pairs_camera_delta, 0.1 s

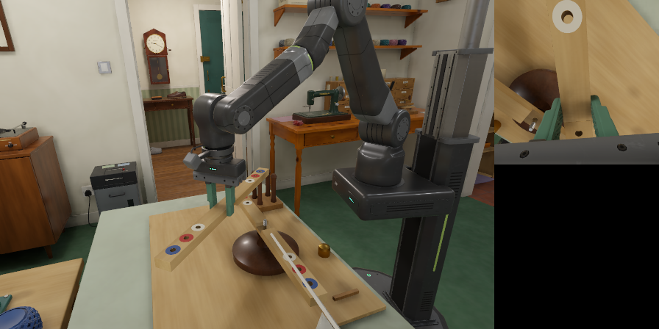R -59 102 655, 3 94 33, -91 -11 40, 33. Base. Camera 470, -3 -94 -33

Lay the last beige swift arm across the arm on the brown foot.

position x=+17 y=-2 z=+1 rotation rx=+0.3 ry=+8.5 rz=+3.0 grip=-33 | base forward=+0 left=+0 turn_left=+0.0
